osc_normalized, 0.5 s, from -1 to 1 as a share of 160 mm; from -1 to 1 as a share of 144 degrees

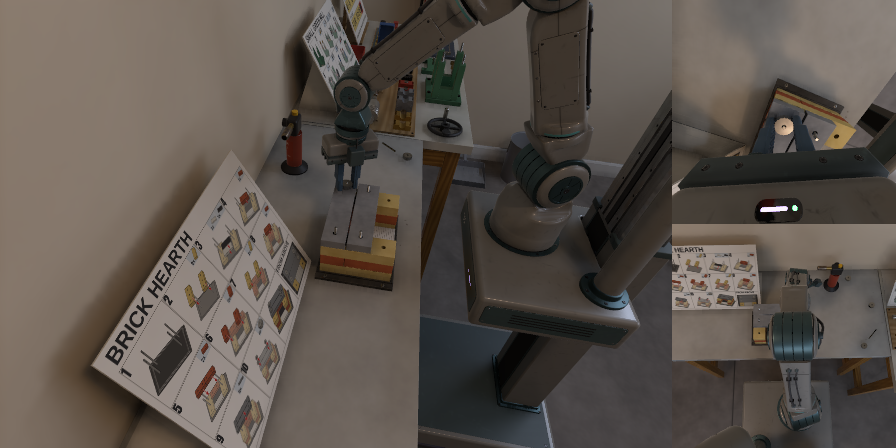R 466 5 114, 0 0 -100, -88 -47 0, 24. Base. Camera 397 753 683, 8 -73 -68, -98 -17 6

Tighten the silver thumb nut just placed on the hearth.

[0.000, 0.000, 0.000, -0.001, 0.000, -0.297, 0.71, 0.000, 0.000, 0.000]
